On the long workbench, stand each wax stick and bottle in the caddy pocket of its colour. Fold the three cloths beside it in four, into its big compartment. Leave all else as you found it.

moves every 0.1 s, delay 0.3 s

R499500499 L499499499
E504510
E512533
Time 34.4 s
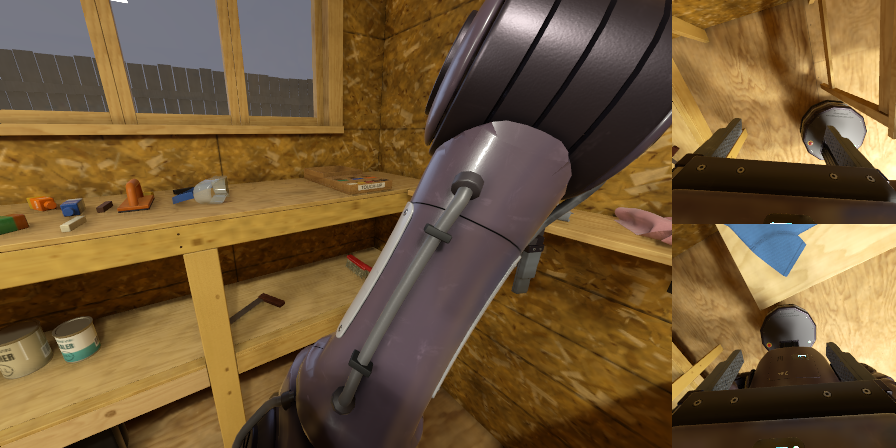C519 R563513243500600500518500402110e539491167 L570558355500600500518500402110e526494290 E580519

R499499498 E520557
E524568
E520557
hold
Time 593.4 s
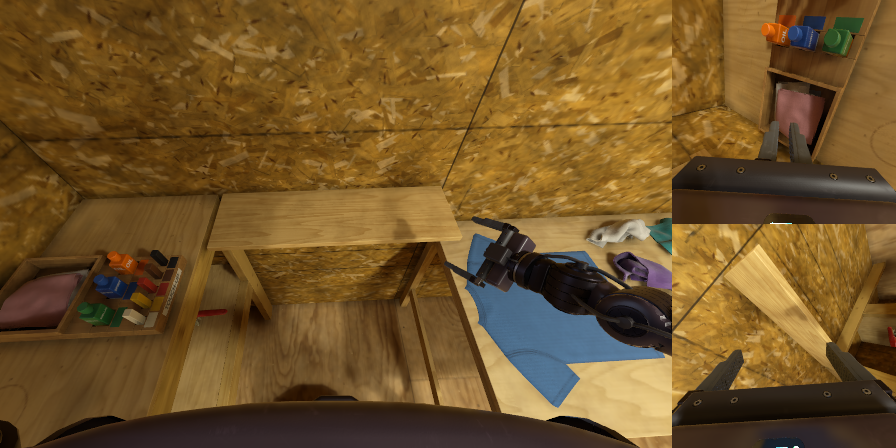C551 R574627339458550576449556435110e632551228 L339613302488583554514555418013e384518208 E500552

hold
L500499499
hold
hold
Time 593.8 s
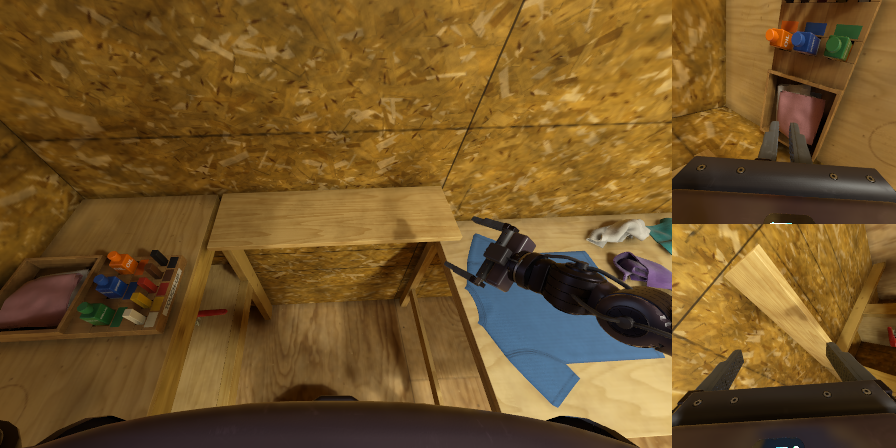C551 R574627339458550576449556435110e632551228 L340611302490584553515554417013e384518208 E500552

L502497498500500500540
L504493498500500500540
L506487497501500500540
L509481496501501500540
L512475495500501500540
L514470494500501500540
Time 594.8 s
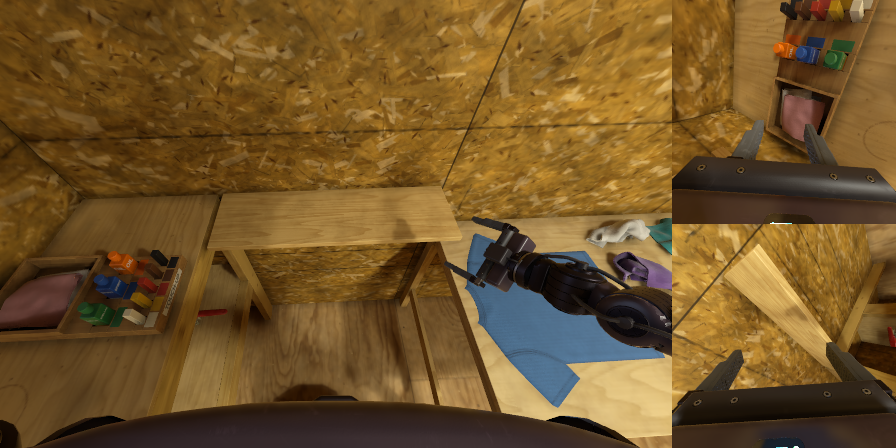C551 R574627339458550576449556435110e632551228 L345599301491584554514555418053e390513203 E500552

L505487497500501500534e501507492
L503492498e501506494
L502496499
hold
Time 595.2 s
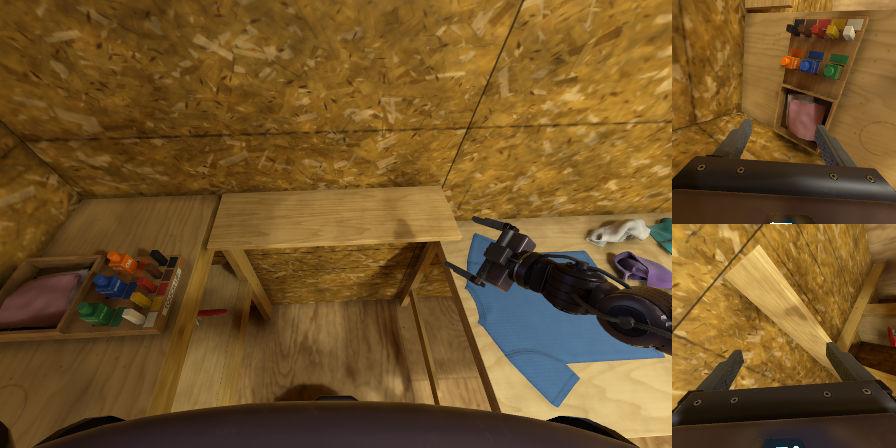C551 R574626339458550576449556435110e632551229 L350588299491583555512556418090e394514196 E500552

hold
hold
hold
hold
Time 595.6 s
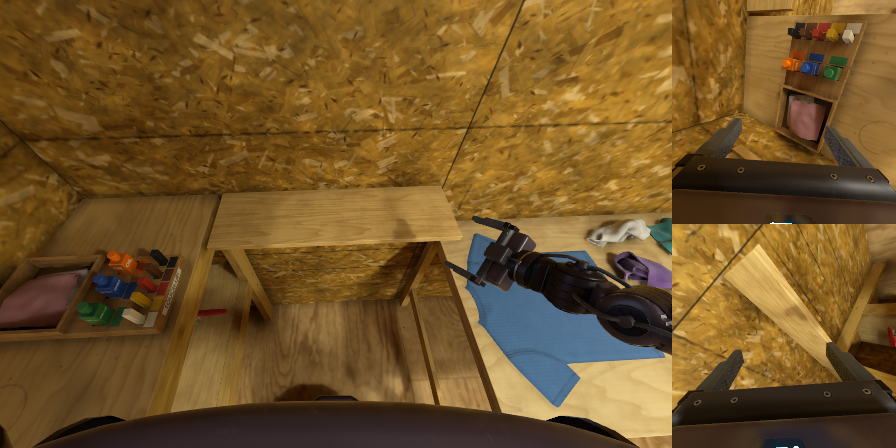C551 R574626339458550576449556435110e632551228 L351586299492583555512556418110e394515194 E500552

hold
hold
L500500498
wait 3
L500499499
hold
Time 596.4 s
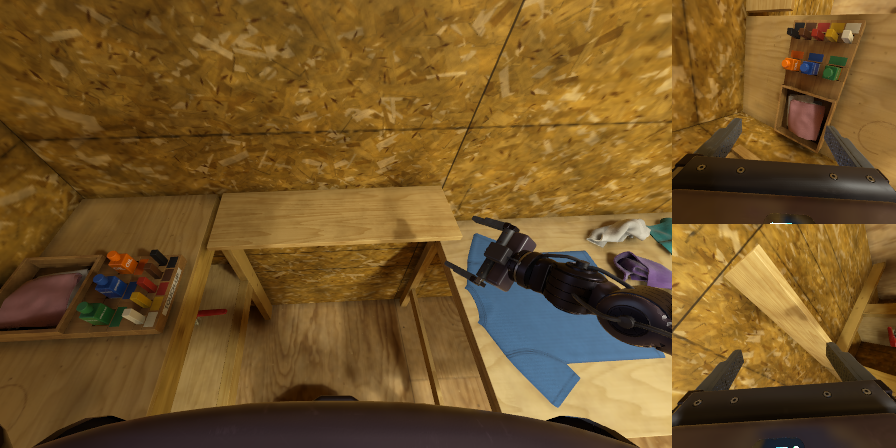C551 R574626339458550576449556435110e632551228 L351586298492583555512556418110e394515194 E500552

hold
hold
hold
hold
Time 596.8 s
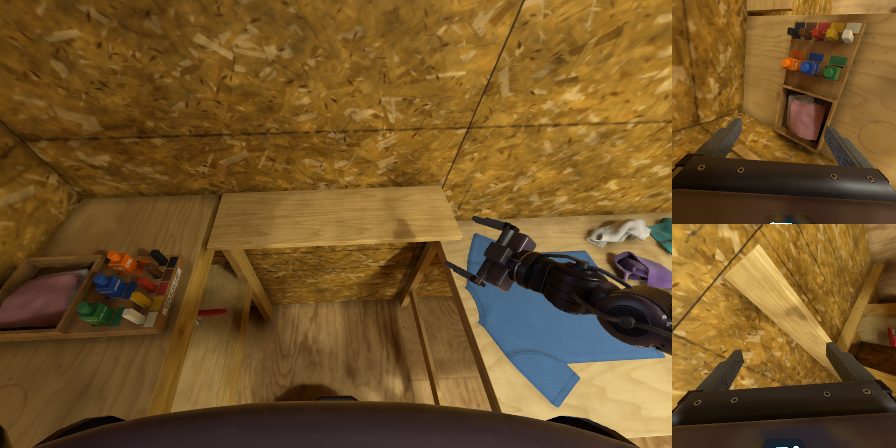C551 R574626339458550576449556435110e632551228 L351586299492583555512556418110e394515195 E500552

hold
hold
hold
hold
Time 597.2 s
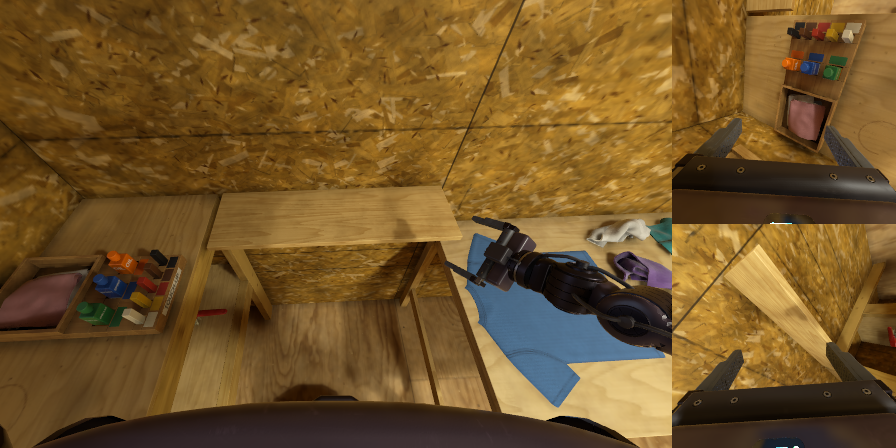C551 R574626339458550576449556435110e632551228 L351586299492583555512556418110e394515195 E500552

done
